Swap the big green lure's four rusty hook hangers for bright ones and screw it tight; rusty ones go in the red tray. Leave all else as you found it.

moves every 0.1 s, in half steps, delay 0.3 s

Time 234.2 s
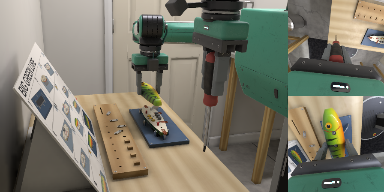C520 R505585473501600500597499526055e504544561 L533549373502600500473500596029e606508315

R474502598
R474506596
R475526586
R480550572
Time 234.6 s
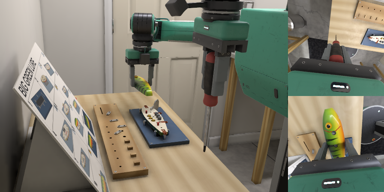C520 R499585492501600500597499526055e514545582 L533549373502600500473500596029e607508315

R489578541e531520530
R499590512e513524509
R502568498
R504536498
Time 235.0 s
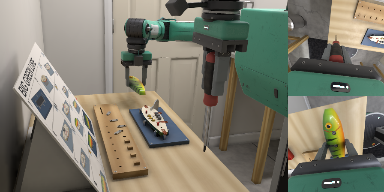C520 R494593513501600500597499526055e527546597 L533549373502600500473500596029e607508315

R504516500
R504508500 L504498500
hold
R502500498
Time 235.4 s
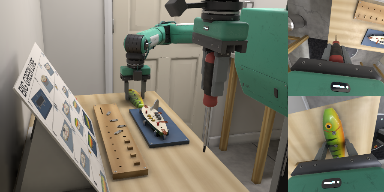C520 R493606513501600500597499526055e529550599 L533549373502600500473500596029e607508315

hold
hold
R504502498500500500514
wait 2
R502498498
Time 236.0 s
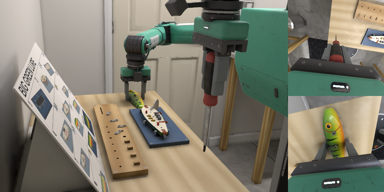C520 R494607514501600500597499526055e529551599 L533549373502600500473500596029e607508315

R502490498
R502478498
R504460500
R504442500
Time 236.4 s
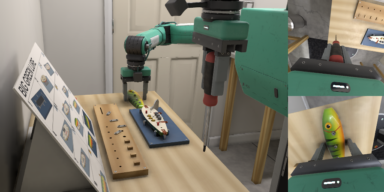C520 R494607514501600500597499526069e529551599 L533549373502600500473501596029e607508315

R502448500
R502474498
hold
hold
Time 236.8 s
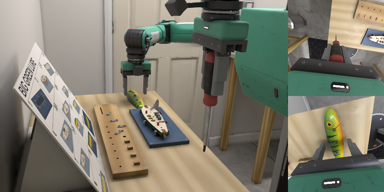C520 R494599514501600500597499526069e529548599 L533549373502600500473501596029e607508315

hold
Re498492498
Re498478500
Re498464502
